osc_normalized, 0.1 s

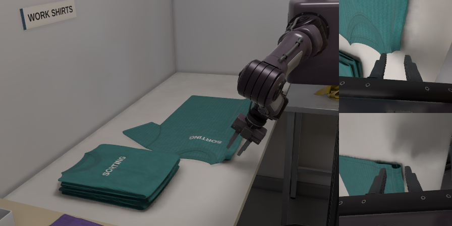R 249 -476 64, 50 -3 -87, -87 4 -50, 36. L 284 187 59, 51 -2 -86, -86 4 -51, 34. Base. Camera 57 1403 687, 33 -87 -37, -94 -34 -6

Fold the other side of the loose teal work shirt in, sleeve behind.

[0.018, -0.003, 0.008, 0.000, 0.016, 0.000, 0.28, 0.017, -0.027, 0.005, -0.015, 0.028, -0.014, 0.27, 0.000, 0.000, 0.000]
